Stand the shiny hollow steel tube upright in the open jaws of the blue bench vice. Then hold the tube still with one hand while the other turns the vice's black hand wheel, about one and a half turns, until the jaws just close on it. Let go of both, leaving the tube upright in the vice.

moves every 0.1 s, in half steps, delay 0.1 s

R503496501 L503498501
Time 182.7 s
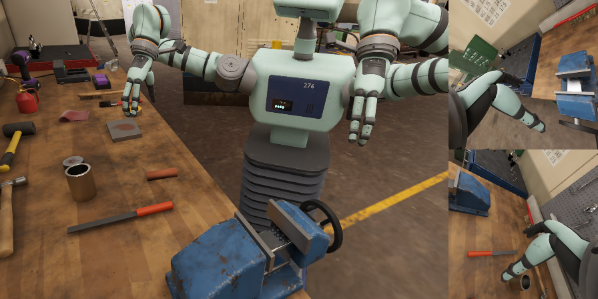C531 R451561405500600500472500404080t513490603i518589604m503590605e433540494 L557549357500600500528500596081t513510603i518411604m503410605e636526387

R491502503
R472512506
R450524508 L503496503
R429536509498500501500
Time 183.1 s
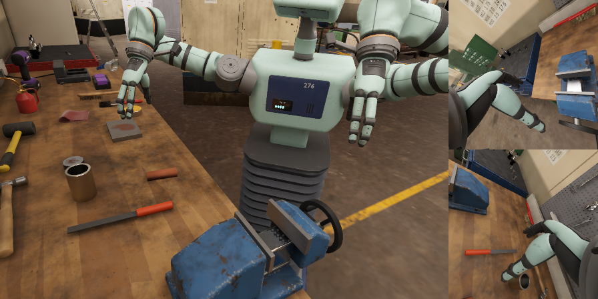C531 R447564405500600500472500404080t513490603i518589604m503590605e433539496 L557549357500600500528500596081t513510603i518411604m503410605e636526387

R414542510
R409544512
R410548509498500501500
R412552509497500503500
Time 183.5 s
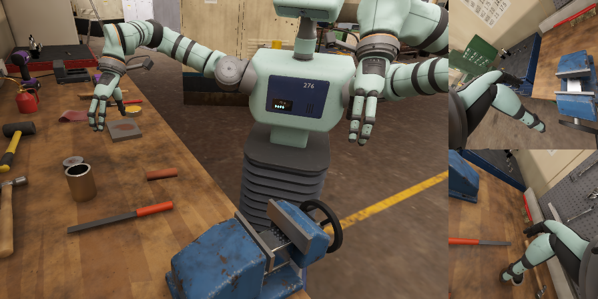C531 R427574407501600499472500404080t513490603i518589604m503590605e437533503 L557549358500600500528500596081t513510603i518411604m503410605e636525387

R414558510
R421564510
R431570508498502501500
R439574507
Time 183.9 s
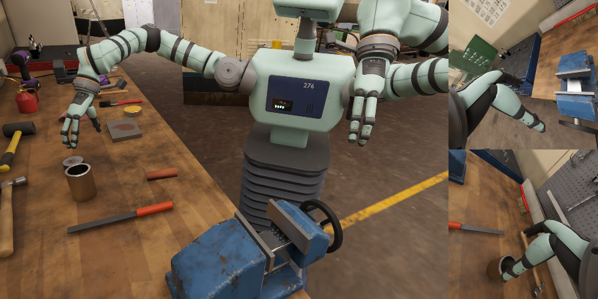C531 R408588408500600498472498404080t513490603i518589604m503590605e435537502 L557549357500600500528500596081t513510603i518411604m503410605e636526387

R453564506
R470548505
R486528503
R499508503
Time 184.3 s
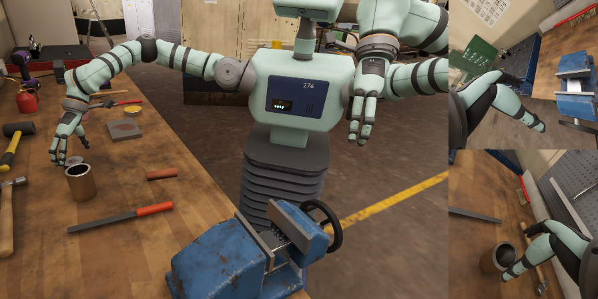C531 R398602409500600498472498404080t513490603i518589604m503590605e432545499 L557549357500600500528500596081t513510603i518411604m503410605e636526387

hold
hold
hold
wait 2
R505492502
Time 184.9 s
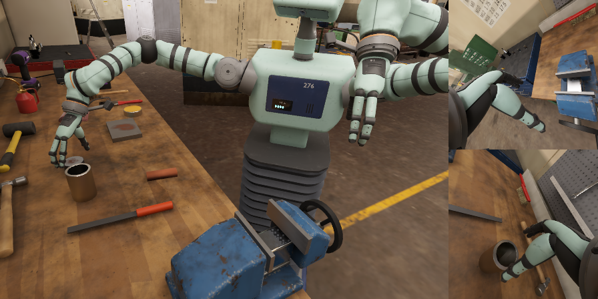C531 R398602409500600498471498404080t513490603i518589604m503590605e432546499 L557549357500600500528500596081t513510603i518411604m503410605e636526387

hold
hold
hold
hold
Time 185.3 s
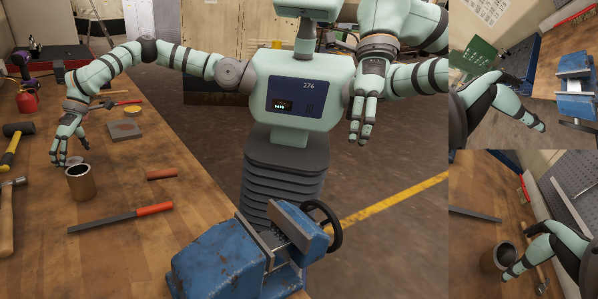C531 R398602409500600498471498404080t513490603i518589604m503590605e432545499 L557549357500600500528500596081t513510603i518411604m503410605e636525387

R503510501i500499500
R502524499t500511503i500493502m500496501
R502536499499498503500t500502501i500499501m500498500
R502542499t500509502i500493502m500496500
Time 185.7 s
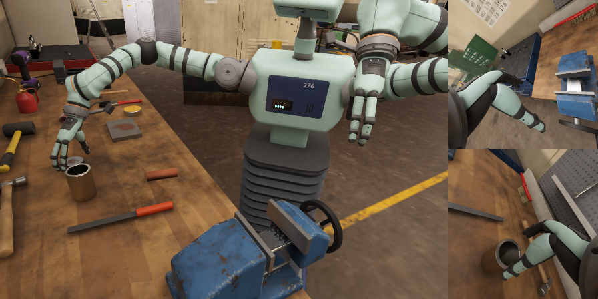C531 R398606409499600498472498404080t513494605i518585605m503588606e432547499 L557549357500600500528500596081t513510603i518411604m503410605e636526387

R503536501t500498500i500501500m500499500
R503526501m500499500
R503520501500500500500t500496499i500504499
R503518503
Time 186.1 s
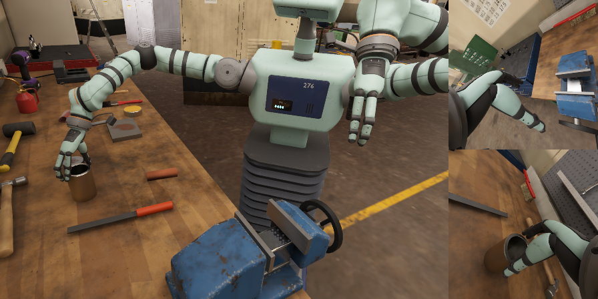C531 R398614409499600497472497404078t513494605i518585606m503586606e431551498 L557549357500600500528500596081t513510603i518411604m503410605e636526387

R503510503
hold
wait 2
Rt500506500i500497500m500496500
hold
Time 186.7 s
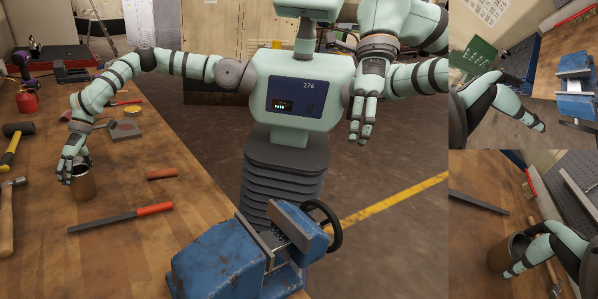C531 R398616409499600497472497404080t513493604i518585606m503586606e431553498 L557549357500600500528500596081t513510603i518411604m503410605e636525387

Rt500505500i500497500m500496500
Rt500504500i500497500m500496500
Rt500505500i500496500m500496500
Rt500505500m500495500
Rt499500500i500497500m500495500
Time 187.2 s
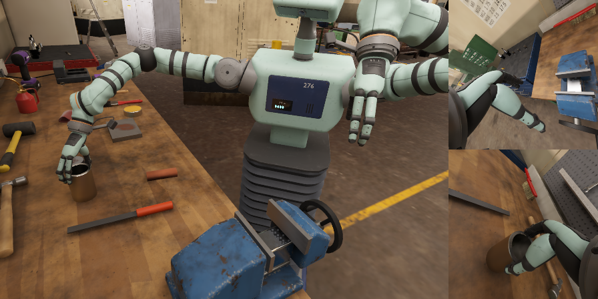C531 R398616409499600497472497404067t513500604i518579606m504579605e431553498 L557549357500600500528500596081t513510603i518411604m503410605e636525387

Rt500499500i500497500m500495500
Ri500497500m500500499
Rt500507501i500499500m500499500
Rt500518500i500494500m500496499
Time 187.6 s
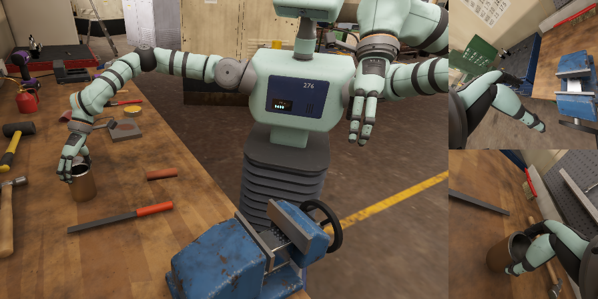C531 R398617409499600497472497404064t513499604i518576606m504576605e431553498 L557549357500600500528500596081t513510603i518411604m503410605e636526387

Rt501527498i500487500m500492499
R503490501t501527498i500485500m500491499 L505506507498506501500
R504478499t501527497i499484499m500490499 L508522516497518499500
R508460497 L512536521497528497500
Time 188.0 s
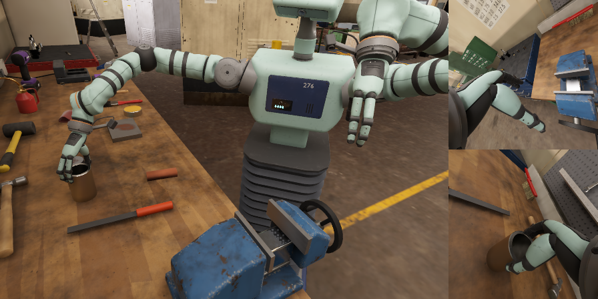C531 R398616409499600498472498404060t513503605i518576606m503576605e431553498 L557550358500600499532501595081t513510603i518411604m503410605e636526387

R512442498 L516540526494532496500
R520420497t500525497m501489499 L517538528494536496500
R531410491 L516536526495536498500
R544430486t501522494i500485497m501486498 L513536525495536498500
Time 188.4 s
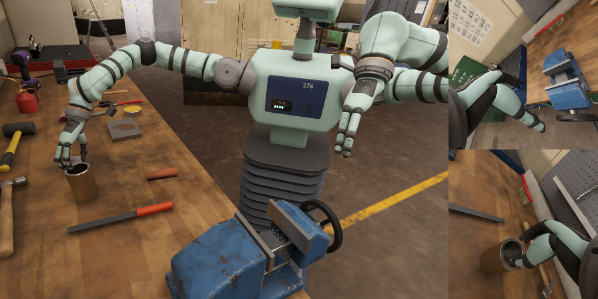C531 R400603408499600497472497404031t513522603i517563605m503568604e432547499 L559559363503600494555503583081t513510603i518411604m503410605e643534386

R555446476500496500500t501515495i500487497m500487498 L508536523494538496500
R551462475500494500500t499494503i501500501m500499501 L505526515497530497500
R526482489t499491505i501502503m500499502 L502512506499514498500
R506494500t499492504i500502502m500498502 L501500504
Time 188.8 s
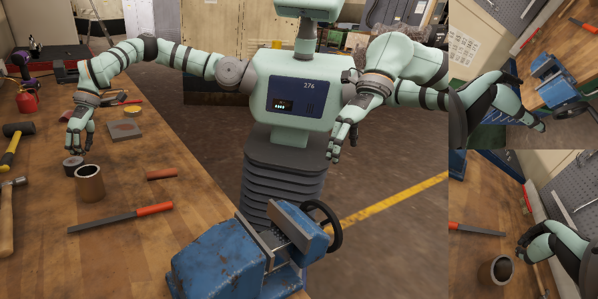C531 R411593403498600497475497403012t513531602i518554604m504559604e432544498 L561566367503599490573504568081t513510603i518411604m503410605e649542386

Rt500500501i500497500
Rt500504500i500495500m500495500 L503496503
Rm500495500
Rt500504500i500496500m500495500
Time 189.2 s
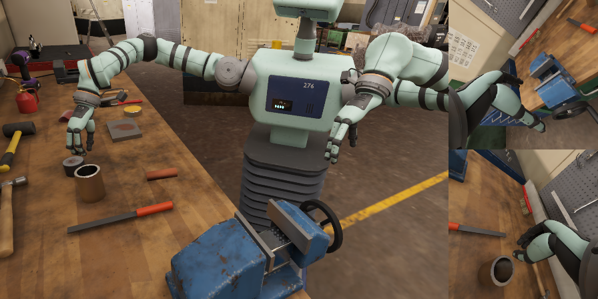C531 R411593403499600497475497403011t513529604i518552605m504554605e432544498 L561566367504599490574504567081t513510603i518411604m503410605e649543386

Rt500503500i500495500m500495500
R503496501t500503500i500495500m500495500
Rt500503500i500495500m500495500
Rt500495500i500503500m500503500
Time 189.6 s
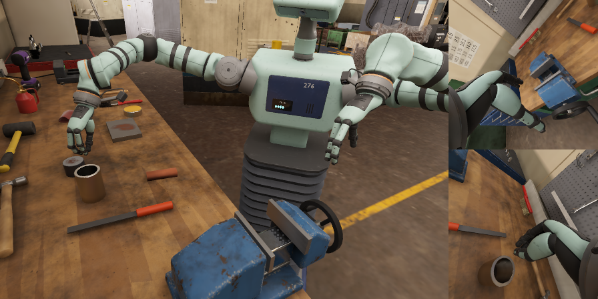C531 R411593403499600497475497403002t513533604i518547606m504548606e432544498 L561566367504599490574504567081t513510603i518411604m503410605e649543386

R499500504t500488500i500511500m500510500
R498506507t500483500i500517500m500515500
R496512508t500482500i500518500m500516500
R493514509t500481500i500518500m500518500
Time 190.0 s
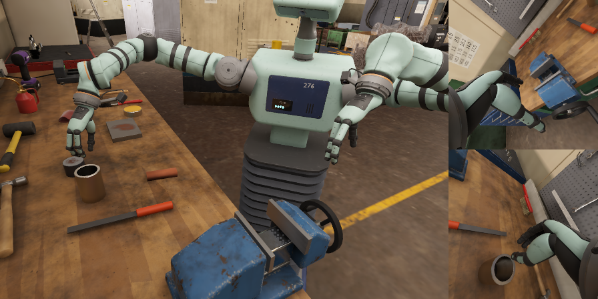C531 R410594404499600497475497403025t513520604i518559606m504559606e432544499 L561566367504599490574504567081t513510603i518411604m503410605e649543386

R491518512t500481500i500518500m500518500
R490522512t500481500i500518500m500519500
R490522512t500483498i500515498m500517499
R491522512t500490498i500509498m500511499
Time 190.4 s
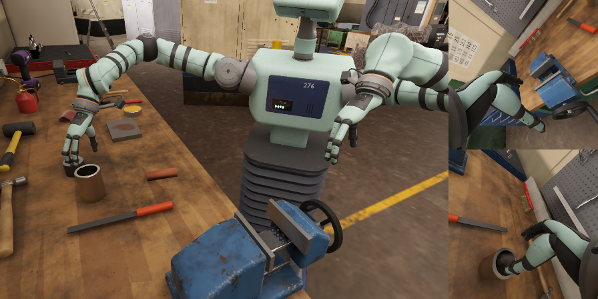C531 R407600406499600497475497403073t513497605i518583606m504582606e433544499 L561566367504599490574504567081t513510603i518411604m503410605e649543386

R493516511
R495512508
R496508508
R498506507
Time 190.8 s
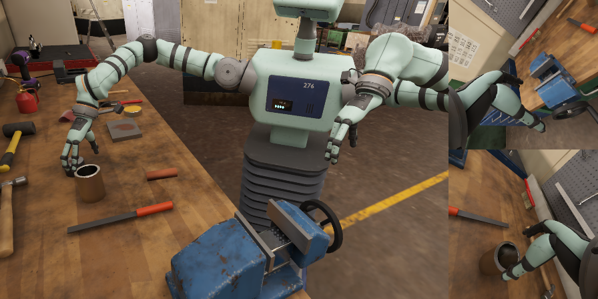C531 R405604407499600497475497403080t513490603i518586605m504589605e432545500 L561566367504599490574504567081t513510603i518411604m503410605e649543386

R499502504
hold
hold
hold
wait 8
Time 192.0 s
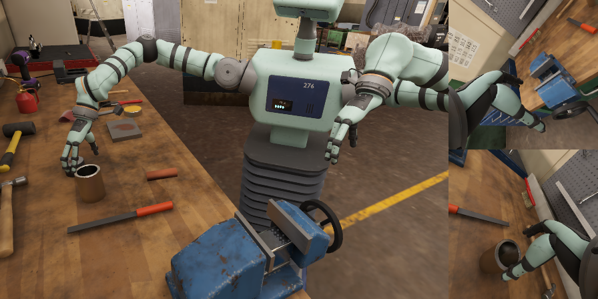C531 R405605408499600497475497403080t513490603i518587605m504589605e432545500 L561566367504599490574504567081t513510603i518411604m503410605e649543386

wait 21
R503512501501498497500t500503501i500498500m500496500
R503530501
R503536501
R503534501
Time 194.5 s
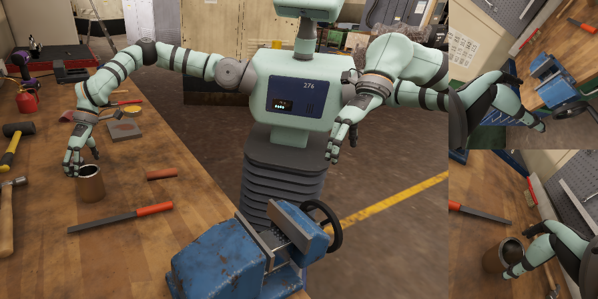C531 R405610408500600498476498403080t513492604i518583606m504586605e432548499 L561566367504599490574504567081t513510603i518411604m503410605e649543386

R503528503
R503522503
R503510501
hold
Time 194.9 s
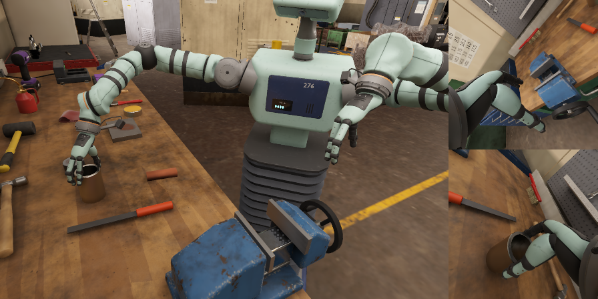C531 R405616408500600498476498403079t513493604i518582606m504586605e431551499 L561566367504599490574504567081t513510603i518411604m503410605e649543386

Ri500505498
hold
Rt500505500i500503498m500496500
Rt500507500i500500499m500494500
Rt500507500i500499499m500494500
Rt500506500i500504498m500494500
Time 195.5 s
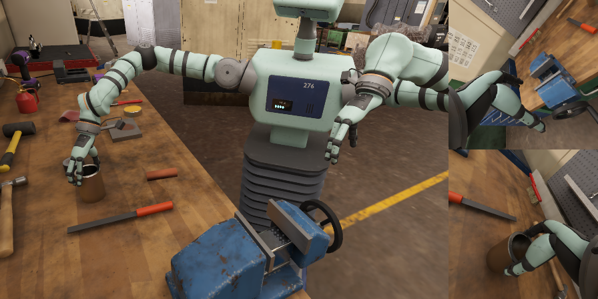C531 R405617408500600498476498403071t513498604i518582606m504581605e431552498 L561566367504599490574504567081t513510603i518411604m503410605e649543386

Rt500501500i500506498m500494500
Rm500495500
Rm500495501
Rt499507501i500501500m500499501
Rt500517501i500495502m500496500
Rt501526499i500488502m500493499
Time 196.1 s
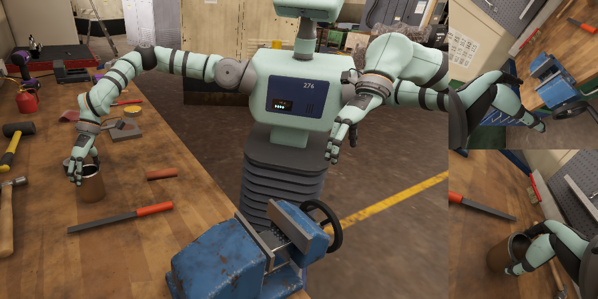C531 R405617408500600498476498403068t513499604i517584606m504575606e431552498 L561566367504599490574504567081t513510603i518411604m503410605e649543386

R503494501t501528498i500487502m500491499 L503500503500502500500
R504482501m500488498 L506512511497512499500
R506466498 L509526518495522498500
R511440496 L513534523495528498500
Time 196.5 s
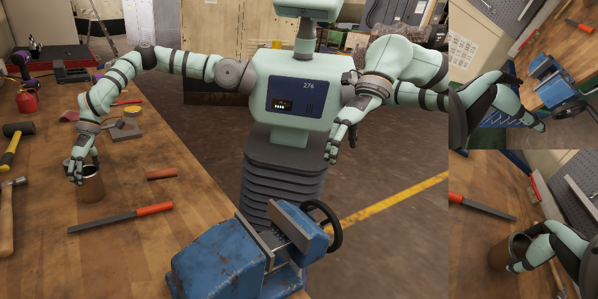C531 R405616408500600498476498403061t514503605i518579607m503576606e431551499 L561568368504599489576504564081t513510603i518411604m503410605e650544386

R519420495m501487498 L516536526497532497500
R536406489t500522497i499492501m501490499 L515534524495534498500
R554420478500496500500t501515495i500488497m500490499 L512532521495534498500
R566442470500494500500t498494501i500514497m500500501 L509530518497532497500
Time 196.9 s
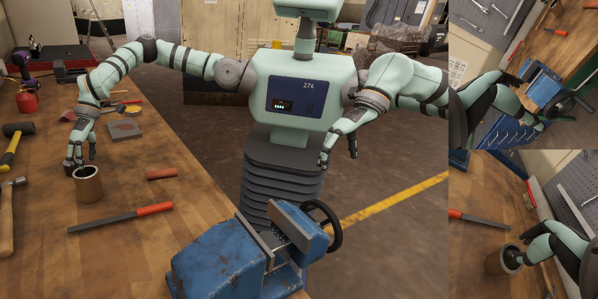C531 R409601406500600498476498403028t514527603i517570608m504565604e433544499 L563576373503599484590504544081t513510603i518411604m503410605e655551388

R545470477t498495503i500515497m500497501 L503518509497520497500
R514490493500498500500i500508498m500497501
Ri500501499
Rt500504500i500497499m500496500 L502496506
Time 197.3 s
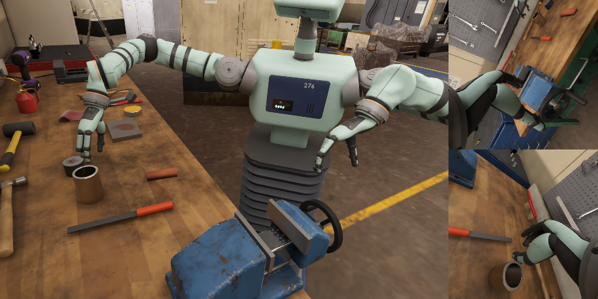C531 R418593401499600498478498402031t513525604i517578606m503560605e432544498 L564581375502598481595504530081t513510603i518411604m503410605e657555388

Rt500505500i500496500m500496500
Ri500495500m500496500
Rt500504500i500495500m500496500
Rt500504500i500495500m500495500
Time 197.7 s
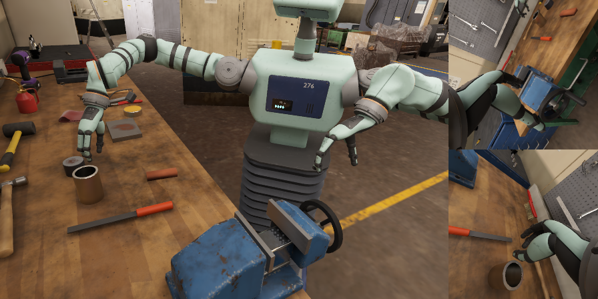C531 R418593401500600498479498402022t513529605i517573605m504555605e432544498 L564580375502598481595503530081t513510603i518411604m503410605e657555388

Rt500504500i500495500m500495500
Rt500504500i500495500m500495500
Rt500504500i500495500m500495500
Ri500495500m500495500
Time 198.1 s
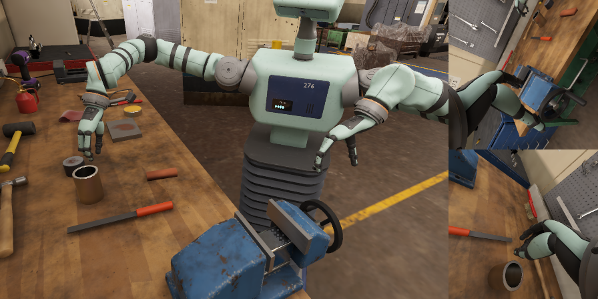C531 R418593401500600498479498402012t513534605i517567605m504549605e432544498 L564580375502598481595503530081t513510603i518411604m503410605e657555388

Ri500495500m500495500
Ri500495500m500495500
Rt500489500i500491500m500509500
R499500503t500483500i500499500m500514500
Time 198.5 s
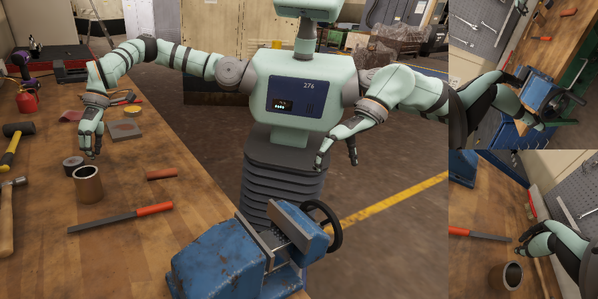C531 R418593401500600498479498402003t513536605i517560605m503543605e432544498 L564580375502598481595503530081t513510603i518411604m503410605e657555388

R495502504t500480500i500507500m500517500
R492504507t500480500i500514500m500519500
R490506508t500481499i500516500m500519500
R488508507t500481500i500517500m500520500
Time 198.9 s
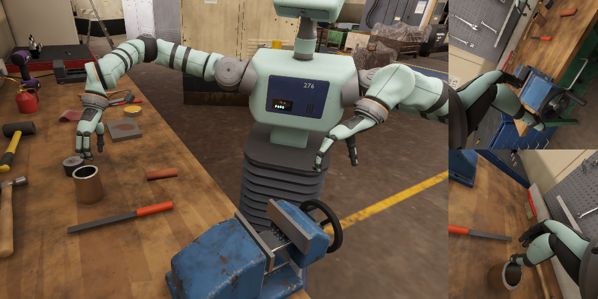C531 R417594402500600498479498402035t513516605i517564606m503562605e432544498 L564580375502598481595503530081t513510603i518411604m503410605e657555388

R488510507t500482499i500517499m500519500
R486512507500502500500t500485498i500513498m500515499
R483512511i500508498m500509499
R479514512t500496499
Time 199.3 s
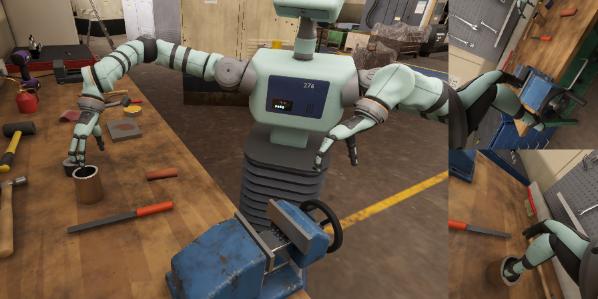C531 R413597403500600498478498402080t513493604i517585605m503586606e432545498 L564580375502598481595503530081t513510603i518411604m503410605e657555388

R478516510498502501500i500502500m500501500
R478518510
R480520509
R483524511
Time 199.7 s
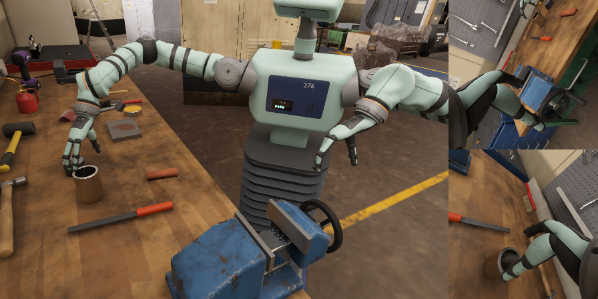C531 R408602405500600497477497403080t513489603i517590604m503590605e432546499 L564580375502598481595503530081t513510603i518411604m503410605e657555388

R488526509
R491526505
R497526503
R501524502
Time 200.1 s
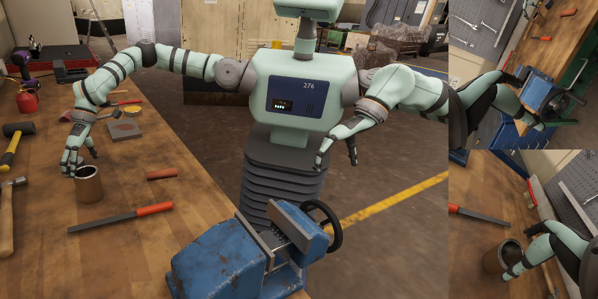C531 R404608406500600497477497403080t513489603i517590604m503590605e431549498 L564580375502598481595503530081t513510603i518411604m503410605e657555388

R503520501
R503518501
R503514503
R503510503
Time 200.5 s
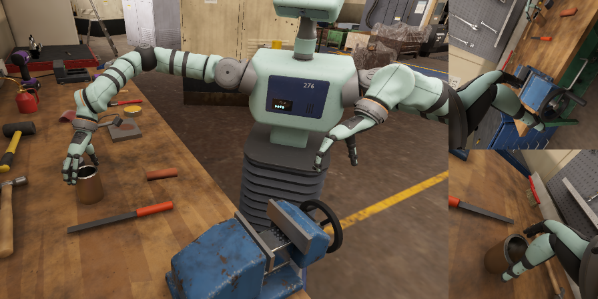C531 R404614406500600497477497403080t513489603i517590604m503590605e431553498 L564580375502598481595503530081t513510603i518411604m503410605e657555388

R503508501
R501506502
R501504502
hold
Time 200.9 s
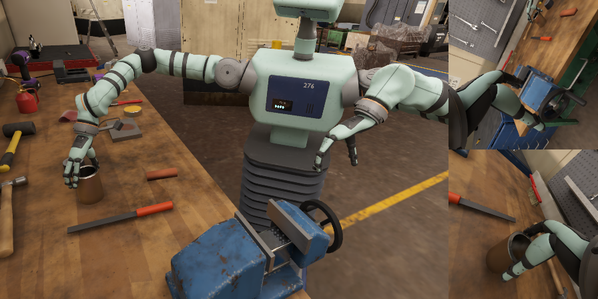C531 R404617406500600497477497403080t513489603i517590604m503590605e431554497 L564580375502598481595503530081t513510603i518411604m503410605e657555388

hold
hold
Rt500505501i500495501m500494500
hold
Rt500505501i500495501m500495500
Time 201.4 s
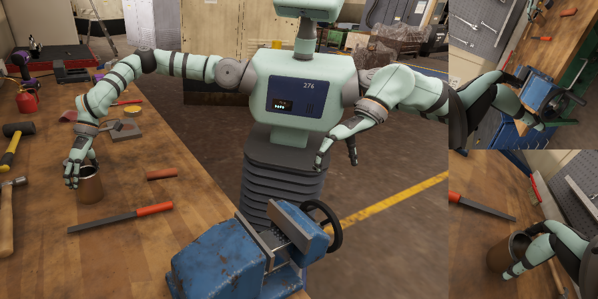C531 R404617406500600497477497403080t513492604i517586605m503586605e431554497 L564580375502598481595503530081t513510603i518411604m503410605e657555388

Rt500506500i500494500m500494500
Rt500506500
Rt499500500i500496500m500495500
Rt500498500i500495500m500495500
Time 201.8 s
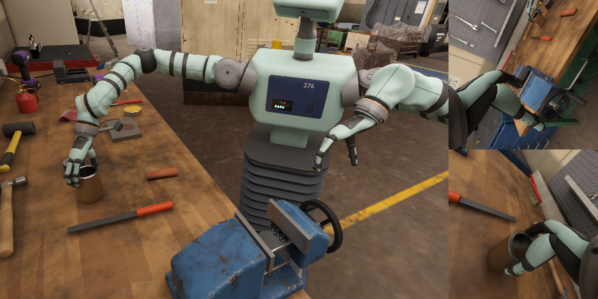C531 R404617406500600497477497403069t513498604i517579605m503580605e431554497 L564580375502598481595503530081t513510603i518411604m503410605e657555388

Ri500495500m500495500
Ri501495500m500495500
Ri501500500m500495500
Rm500495500
R503496503t500507501i500496500m500499500
Rt501526501i499484499m500493499
Rt502541496i499474497m500487498
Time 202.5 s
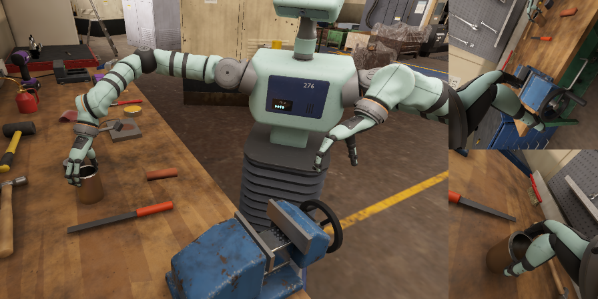C531 R404617406500600497477497403063t513498605i518574605m503573605e431554497 L564580375502598481595503530081t513510603i518411604m503410605e657555388

Rt502545493i499471495m500484497
Rt502545491i499470494m501483496
hold
hold
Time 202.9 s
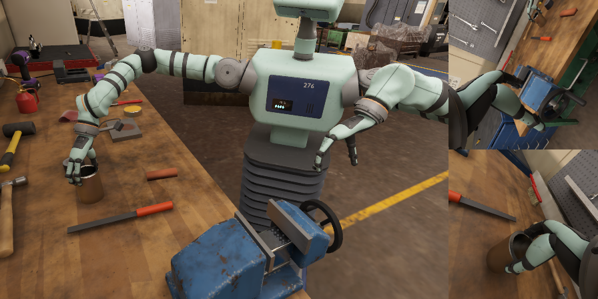C531 R404617407500600497477497403059t513501605i518573605m503572605e431554498 L564580375502598481595503530081t513510603i518411604m503410605e657555388

R504492499
R504488499
R502482499
R503476501
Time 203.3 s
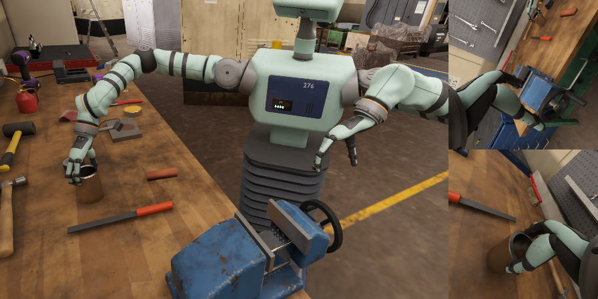C531 R404617406500600497477497403059t513501605i519573605m503572605e431554498 L564580375502598481595503530081t513510603i518411604m503410605e657555388

R505468502
R506466504
R505468502
hold
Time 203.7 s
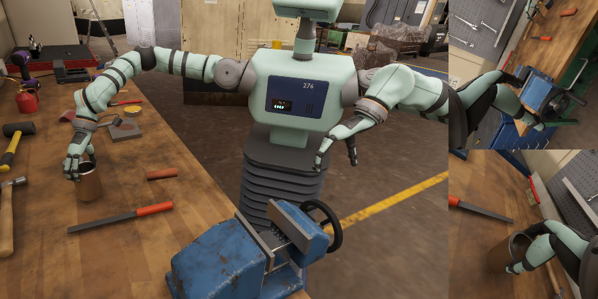C531 R404613406500600497477497403058t513501605i519571605m503573605e431552498 L564580375502598481595503530081t513510603i518411604m503410605e657555389

hold
hold
R509490501
R516488498
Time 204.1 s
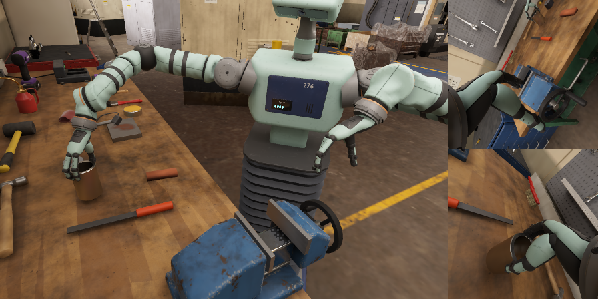C531 R404612406500600497477497403058t513501605i519571605m503573605e431551498 L564580375502598481595503530081t513510603i518411604m503410605e657555389

R521488494
R521488494
hold
R507490502
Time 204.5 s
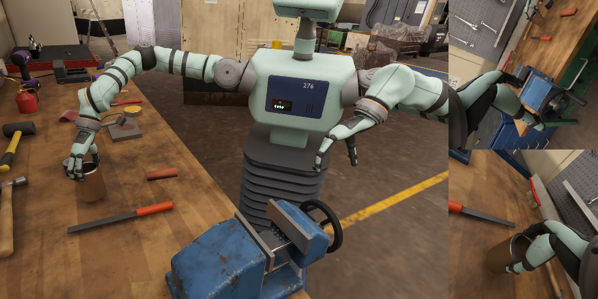C531 R407612405500600497477497403058t513501605i519571605m503573605e431551498 L564580375502598481595503530081t513510603i518411604m503410605e657555389

hold
hold
hold
hold
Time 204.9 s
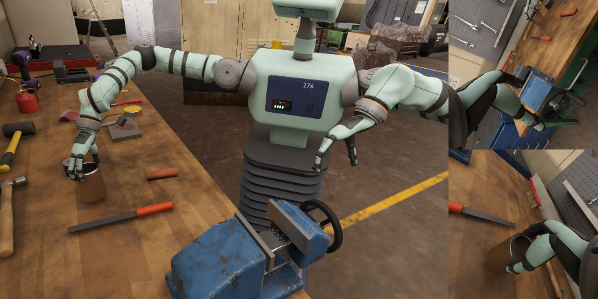C531 R407612405500600497477497403058t513501605i519571605m503573605e431551498 L564580375502598481595503530081t513510603i518411604m503410605e657555389

R505488502
hold
hold
R515484499 L507508508498508501500
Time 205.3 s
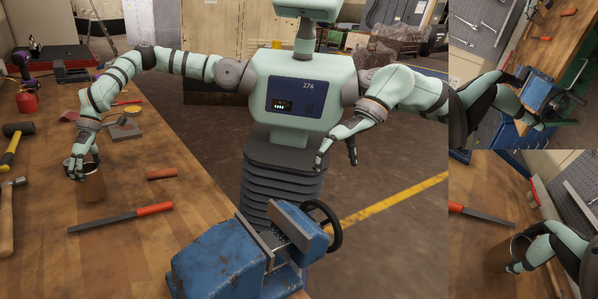C531 R408612405500600497477497403058t513501605i519571605m503573605e431551498 L564580375502598481595503530081t513510603i518411604m503410605e657555389

R525478493 L510518516497516499500
R538472486501500502500 L511524519497522497500
R547468483 L511526517495524498500
R561462476500498500500 L511526517495526498500
